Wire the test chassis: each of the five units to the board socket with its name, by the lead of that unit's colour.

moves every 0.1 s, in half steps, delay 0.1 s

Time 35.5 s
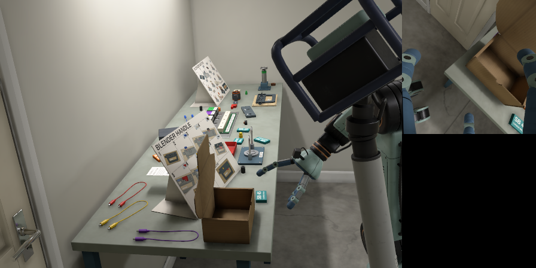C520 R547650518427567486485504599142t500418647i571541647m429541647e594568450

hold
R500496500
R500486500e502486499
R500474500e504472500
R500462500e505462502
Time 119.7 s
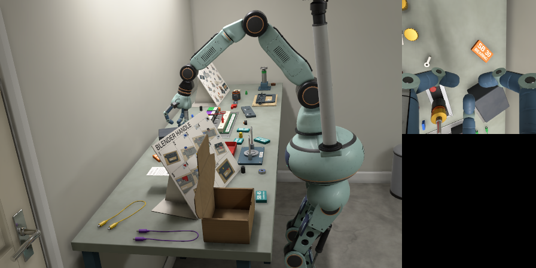C520 R461651696468595501439479576030t500477633i520511633m480511633e554544685

B489482500
B487479500
B486476500
B484473500
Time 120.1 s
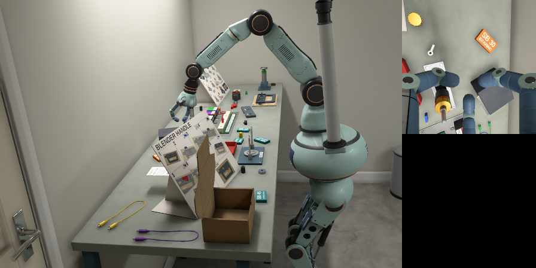C520 R468651702468595501439479576030t500477633i520511633m480511633e559544690

B482470500
B480468500
B478465500
B478464500
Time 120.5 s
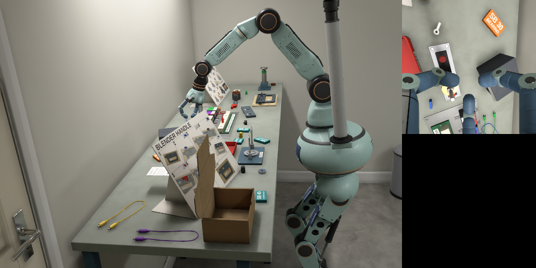C520 R480651715468595501439479576030t500477633i520511633m480511633e573544704

B477463499
B477463499
B476461500
B477461500
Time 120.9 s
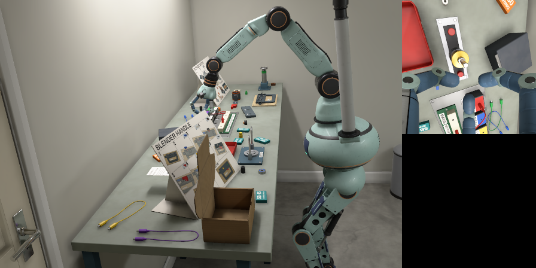C520 R493651729468595501439479576030t500477633i520511633m480511633e586544718

B477461500
B477462500
B477463500
B478465500
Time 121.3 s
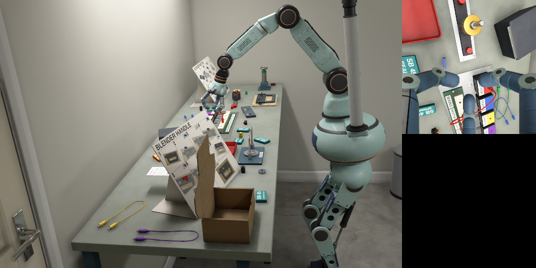C520 R506651744468595501439479576030t500477633i520511633m480511633e599544733

B480468500
B482470500
B484472500
B485475500
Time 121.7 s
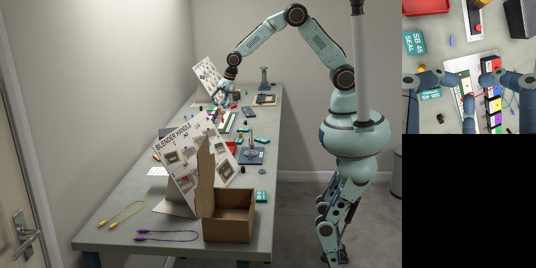C520 R517651755468595501439479576030t500477633i520511633m480511633e610544744

B487479500
B489483500
B491486500
B493489500
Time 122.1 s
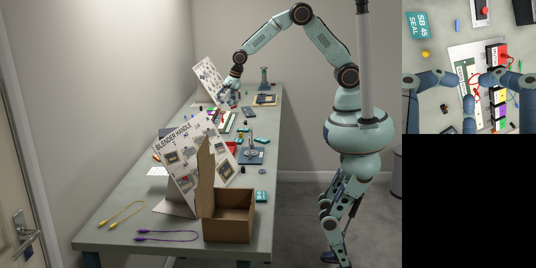C520 R523651761468595501439479576030t500477633i520511633m480511633e615544749

B496493500
hold
B501498500
B503496500
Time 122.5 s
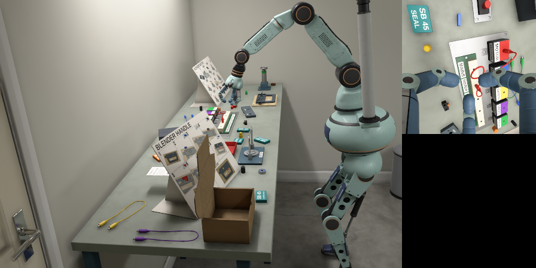C520 R525651763468595501439479576030t500477633i520511633m480511633e618544752

B504492500
B505489499
B507485499
B509482500
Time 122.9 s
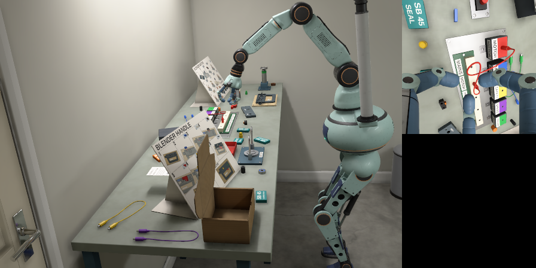C520 R524651767468595501439479576030t500477633i520511633m480511633e617544755

B510479500
B511477500
B513474500
B514471500
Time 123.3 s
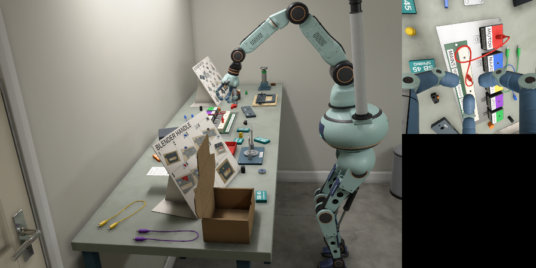C520 R521651779468595501439479576030t500477633i520511633m480511633e614544768

B515469500
B516467500
B517466500
B517465499
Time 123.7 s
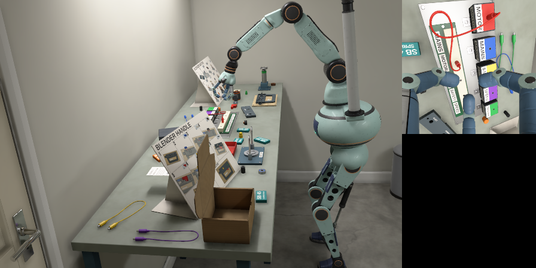C520 R518651792468595501439479576030t500477633i520511633m480511633e611544779

B518462499
B519462500
B520461500
B519461500
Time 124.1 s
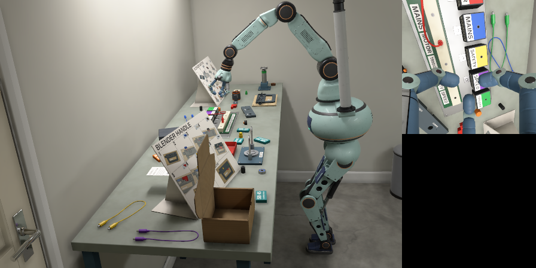C520 R513651810468595501439479577030t500477633i520511633m480511633e607544797

B519460500
B519460500
B519461499
B518463499
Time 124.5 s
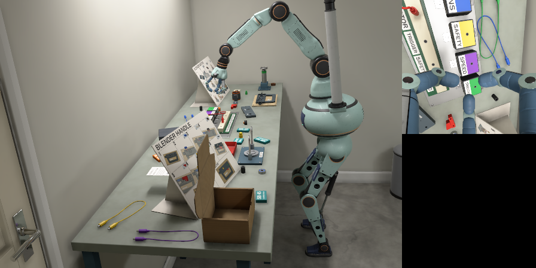C520 R508651831468595501439479577030t500477633i520511633m480511633e601544820

B518463500
B518464500
B517466500
B516468500
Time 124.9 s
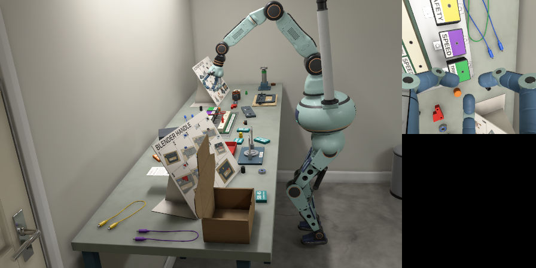C520 R505651846468595501439479577030t500477633i520511633m480511633e598544833

B515469500
B514472499
B512475499
B511477500
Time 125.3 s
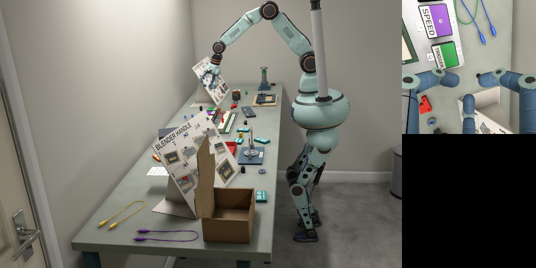C520 R501651861468595501440479577030t500477633i520511633m480511633e594544847

B510479500
B509482500
B507485500
B505489500
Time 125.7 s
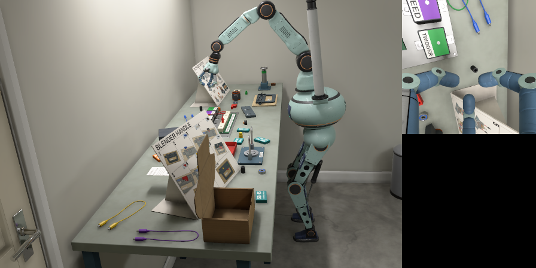C520 R499651871468595501440479577030t500477633i520511633m480511633e591544859

B504492500
B503496500
hold
hold
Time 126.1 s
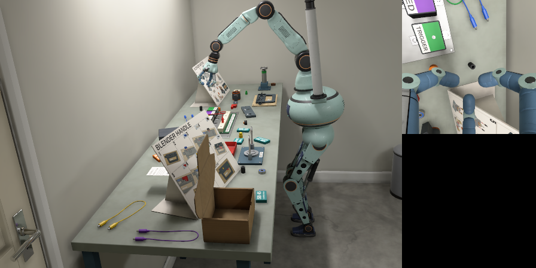C520 R498651873468595501440479577030t500477633i520511633m480511633e591544861

hold
hold
hold
hold
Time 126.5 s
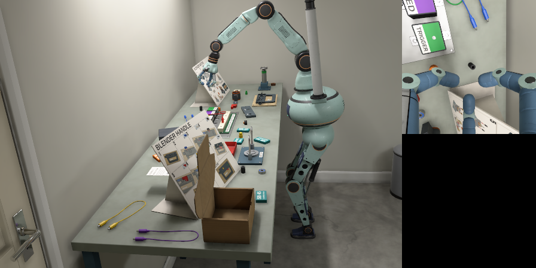C520 R498651873468595501440479577030t500477633i520511633m480511633e591544861

hold
R495502485498494501500
R490504469498488501500
R481506449497478503500
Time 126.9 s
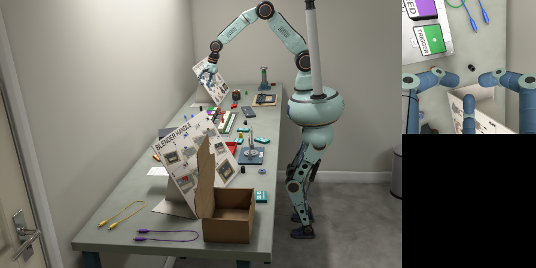C520 R497651870468595499437479574030t500477633i520511633m480511633e590545861

R475510430495472504500
R472514420494468505500
R469514413494464505500
R470514415493464503500
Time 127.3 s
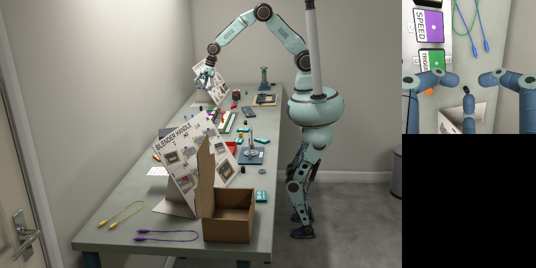C520 R492653855466593489423479561030t500477633i520511633m480511633e587547858

R468516416491464504500
R469518417490466507500
R469520417490466507500
R469522417490464507500
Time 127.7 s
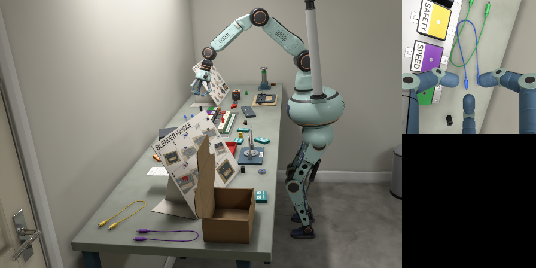C520 R485657836468591475411479540030t500477633i520511633m480511633e580553854

R468522420490466507500
R468526416488466508500
R467530418488466508500
R469536422488466508500
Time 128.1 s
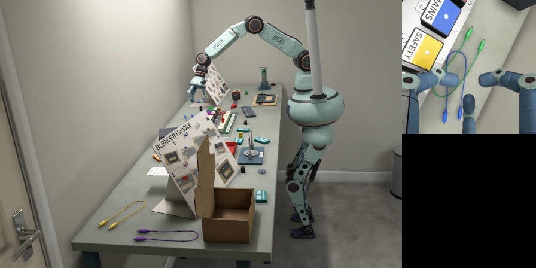C520 R478662818472587460404477517030t500477633i520511633m480511633e572562850

R470542426486468508500
R473554431486472508500
R477562440489476509500
R485556463492484506500
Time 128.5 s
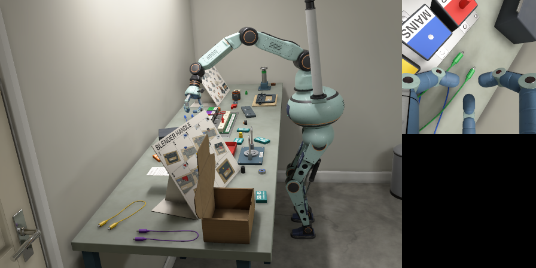C520 R471674801478581446404471496030t500477633i520511633m480511633e560581844

R493542484
R498524496
R500506500499500503500
hold
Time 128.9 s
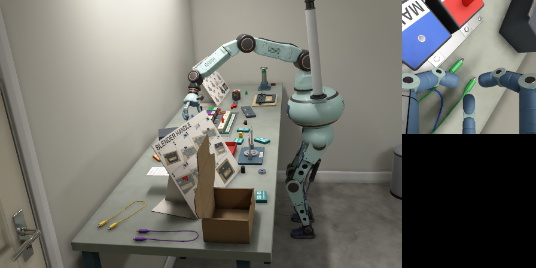C520 R470680798479580444405470493030t500477633i520511633m480511633e558587843

R500500500500500500500
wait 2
R484508503
R469516503
R460528505
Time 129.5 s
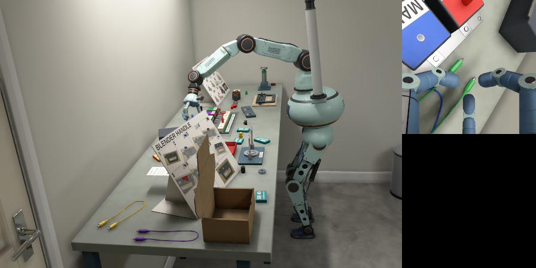C520 R468681799479580444405470493030t500477633i520511633m480511633e557591844

R460532505500502500500
R471536504
R484536503
R492528502
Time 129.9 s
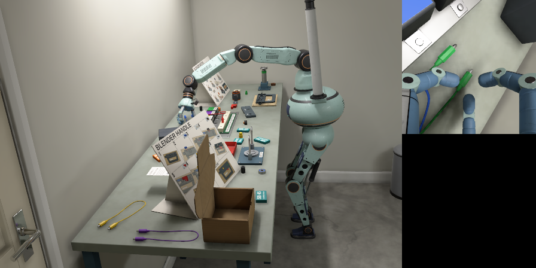C520 R461688800479580444405470494030t500477633i520511633m480511633e553605844

R496518500
hold
hold
hold
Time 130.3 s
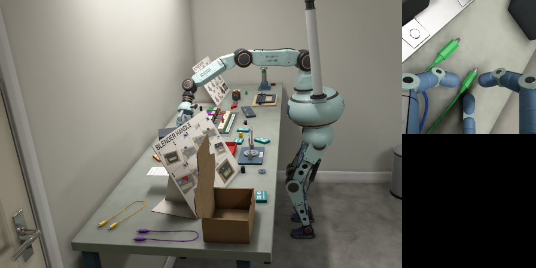C520 R460691800479580444405470494030t500477633i520511633m480511633e553607844

hold
hold
R500502500
R500504500
R500504500
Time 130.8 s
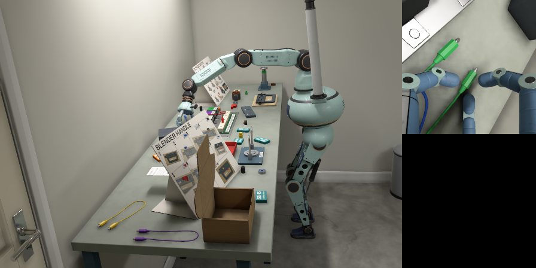C520 R460692800478580444405470494030t500477633i520511633m480511633e553607844

R500500500
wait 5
Rt500502500i499499500m501499500
R499502498t500506500i495497500m505497500
R497504499
R497506499i495497500m505497500
R498506501t500503500i495497500m505497500
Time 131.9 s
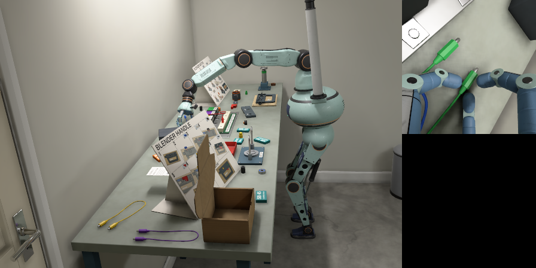C520 R460692800479580444405470494022t500482633i517509633m483509633e553608844

Rt500503500i495497499m505497499
Rt500503500i495497499m505497499
R497504499t500504501i495497500m505497500
Rt500504500i496498500m504498500
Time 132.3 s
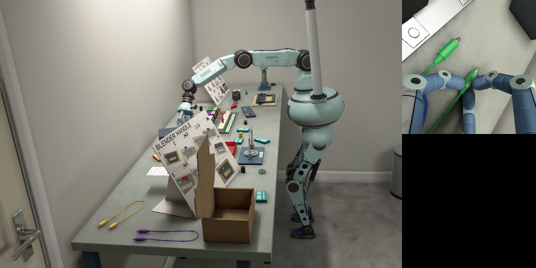C520 R460692800479580444405471494010t500485632i511506632m489506632e553609844

Rt500500499i499500499m501499499
Rt500503496i495498496m505497495
Rt500503497
R500498500t500503498i496498498
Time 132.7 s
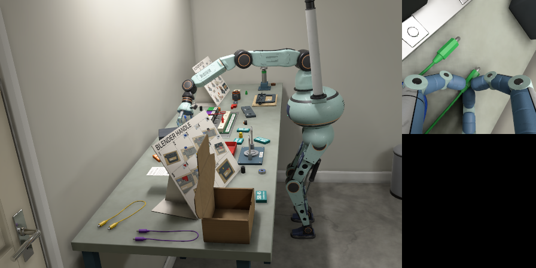C520 R459692800479580444405470494008t500486632i509505631m490506633e553609844

R500492500t500502499i498499500
R499488498
R499488498t500504498i498498500m505496497
R500486500t500505498m504495497
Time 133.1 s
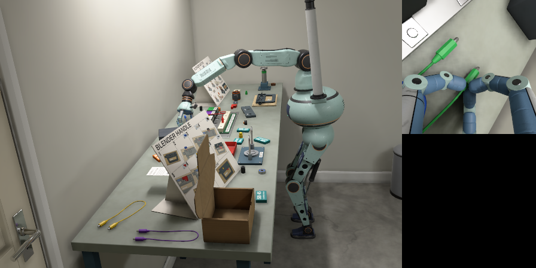C520 R459691800478580444405470494005t500487632i507504631m492506631e553607844

R500480500t500504498m503496498
R501462497500502500500t500502498i499500499m501496498
R502440495503504501500t500502498
R505420491504506500500
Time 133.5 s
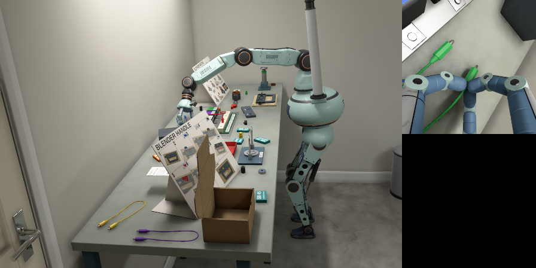C520 R459686799478580444405470495003t500487632i506503631m492506632e554603843

R506408489504508500500t500503499i498500499m503496497
R507398486504510500500t500504499i497499499m505497497
R510398482507512501500t500504498m506496496
R509398481507514501500
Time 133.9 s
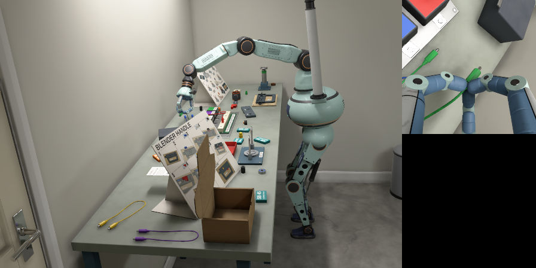C520 R460664797474582449405469500002t500488632i505503630m492504632e560583841

R511400480505516502500t500504497i497498498
R511402480505518502500
R511408480504516500500
R509434485504512500500
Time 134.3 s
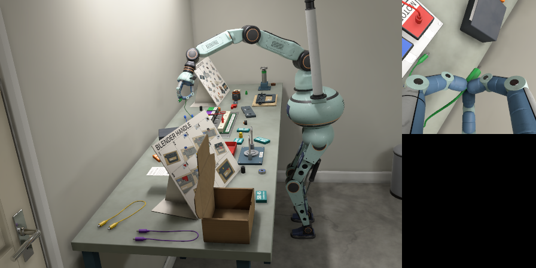C520 R462642793466583456406468511002t500488632i505502630m492504632e567570838

R505456491503508501500
R502476495
hold
hold
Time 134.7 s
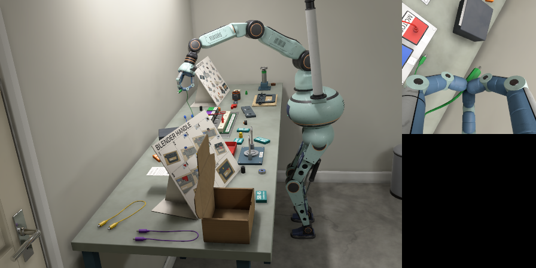C520 R463634791464584459407467515002t500488632i505502630m492504632e569567837

hold
R500498500500502500500
R503484497500504500500
R504468494500506500500
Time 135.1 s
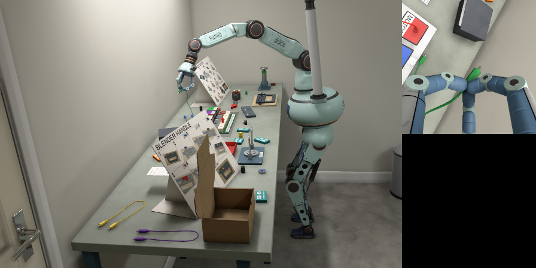C520 R463634791464584460407467516002t500488632i505502630m492504632e570567836

R505454491499508503500
R508446488499510503500
R509440487499510503500
R508440490498510501500
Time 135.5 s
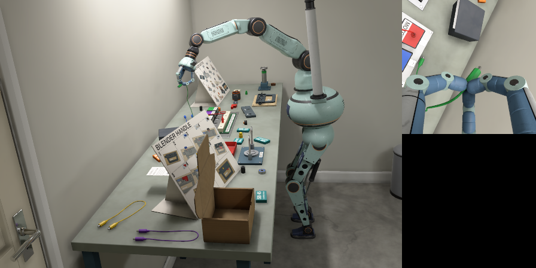C520 R464625789460583461408466521002t500488632i505502630m492504632e573563836

R507440490498510501500
R508442490498510501500
R510440489498512501500
R510440489498512501500
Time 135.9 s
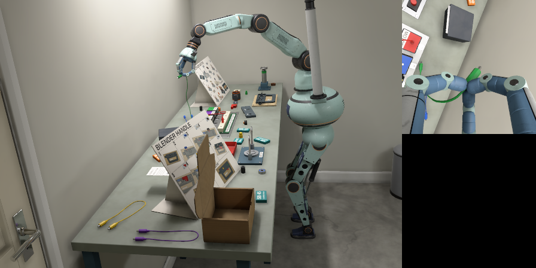C520 R466610787456582464411465529002t500488632i505502630m492504632e577558834

R511440491498512501500t500504498i496500498
R513440490497512499500
R516442491496512500500
R516444493496510500500
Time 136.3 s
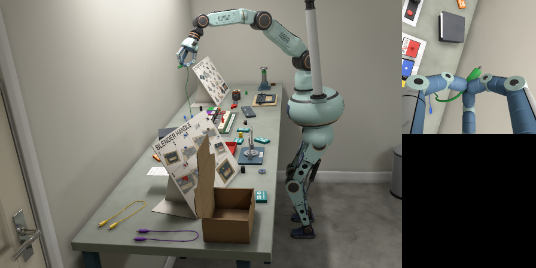C520 R468597784453582467414466538002t500488632i505503630m491505632e580555833

R517450494497510499500i497499499
R514464496497508497500
R507482497
R502494499
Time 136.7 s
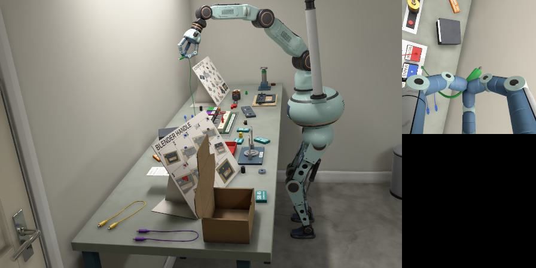C520 R472588783451581468417468545002t500488632i505503630m491505633e582553832

Rt500505497i496498498m507496495
hold
hold
hold
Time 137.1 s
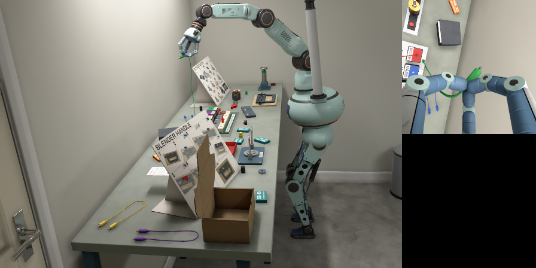C520 R472588783451581468416468545002t500489633i505503630m491505633e582553832

hold
hold
hold
hold
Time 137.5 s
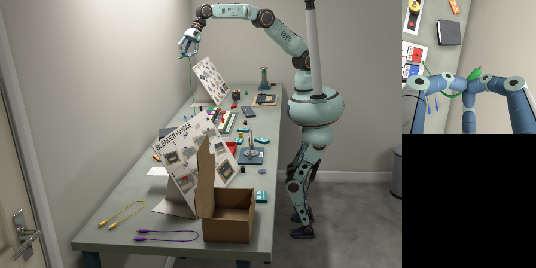C520 R472588783451581468416468545002t500489633i505503630m492505633e582553832

hold
hold
hold
hold
